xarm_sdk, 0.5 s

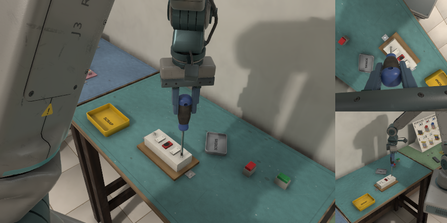R 471 -87 219, 2 -1 -100, -43 90 -1, 31. Base. Camera -13 -214 589, 75 26 -61, 34 -94 2
arm.set_servo_cartesian([471.0, -87.0, 218.5, -179.2, 0.9, -154.5])
arm.set_gripper_position(239)
base.move(0.0, 0.0, 0.0)

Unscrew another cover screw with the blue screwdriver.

arm.set_servo_cartesian([476.5, -93.5, 215.6, -179.5, -0.3, -85.6])
arm.set_gripper_position(168)
